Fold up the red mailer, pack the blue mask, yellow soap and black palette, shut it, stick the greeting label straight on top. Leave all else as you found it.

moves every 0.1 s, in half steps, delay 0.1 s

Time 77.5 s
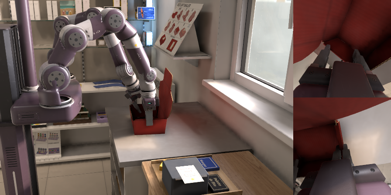C518 R500637571504600501513501401009e463520555 L497633617544587522419550468070e440522612

hold
L499502506
Re506510501 L499502511e508498507
L499506511499500508500
R496514495 L501512507498500514500
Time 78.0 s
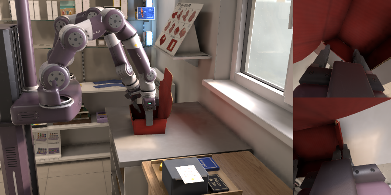C518 R500637571504600501513501401009e463521555 L497633618543588522418548468070e442521612

R496508495 L502516506498500514500
R496500495501496502512 L501516504500502510500
R494492499511494501500
R497486505522496502511
R496486508531496503500
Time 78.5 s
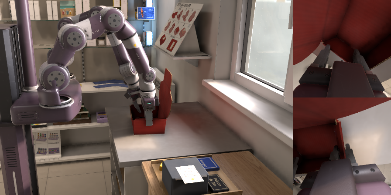C518 R499635571503600509514508401029e463519552 L497634618539590522416544468070e444520613

R498488510534496504514
R499486508534498504500
R501482507534498504517
R499478506535496502500
R500470503530498502507
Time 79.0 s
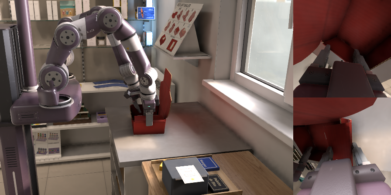C518 R498632573500593536515536408060e462519544 L497634618539589522416544468070e444520612

R503446485506500501500
R506426469483496498504
R504436473474476493500
R504456486474452490500
R502474496478438489500
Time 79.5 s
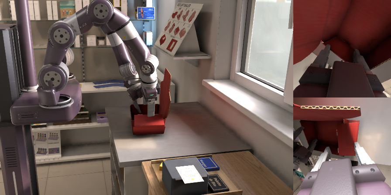C518 R499616568498595531534530411072e455510541 L498634618539589522416544468071e444520612

R501486502483432488506
R501490504486430488500
R499492506486430488500
R499494506487432490500
R501494507487432490508
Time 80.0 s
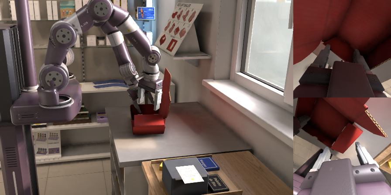C518 R499613569494599515584513448078e454509545 L498634618539589522416544468071e444520612

R501494507487432490500
R498494507487432490500
R498494507487432487500
R498494507488436489500
R501496504492460493500
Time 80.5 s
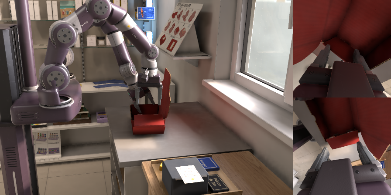C518 R498612570499600502600501503086e452509548 L498634618539589522416544468071e444520612

hold
hold
hold
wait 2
R501502502
hold
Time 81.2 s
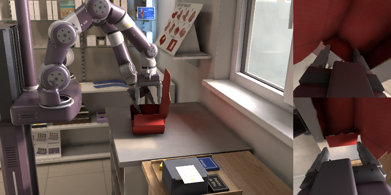C518 R499611570500600500599500514086e451508549 L498634618539589522416544468071e444520612

hold
hold
R497514525515504503500
R496532549529506505500
R496548552531508503500
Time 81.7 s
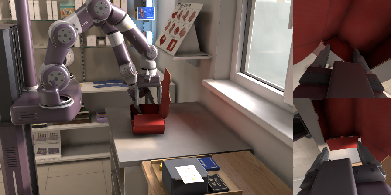C518 R498615576499599510599500512086e452510550 L498634618539589522416544468071e444520612

R497558541525506503500
R500560516511504501500
R501556489496502498500
R502536468483500498500
R505518458478500498500
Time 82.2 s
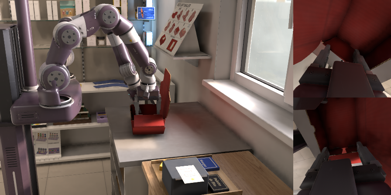C518 R498629577499599514600500508086e459517552 L498634618539589522416544468071e444520612

R505518471482500497500
R501524489489500499500
R500516497 L497514503497504505500
L498514504497508505500
L497514505499510506500
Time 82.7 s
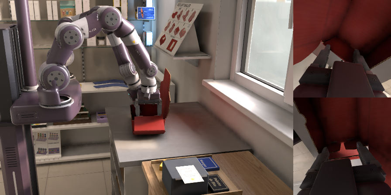C518 R499631573499600505600500508085e460519553 L498634618540590520416544469071e444520613

L497514505502510506500
L497514505502508506500
R497512500
hold
hold
R497512500500500500496
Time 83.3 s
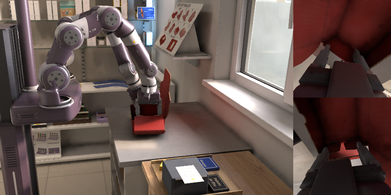C518 R499631573499600505600500508085e460519553 L498634618540590519414544473071e444520614

hold
hold
R498512501
R498512501500500500495
R498514501
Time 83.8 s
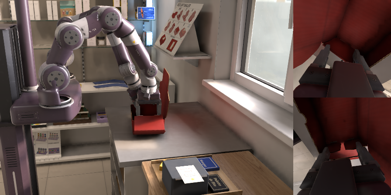C518 R499632573499600505600500508076e460519553 L498634618540590519414544473071e444520614

R498512501502500499496
R498514501
L497516505
L497518505
L497522505501502507500
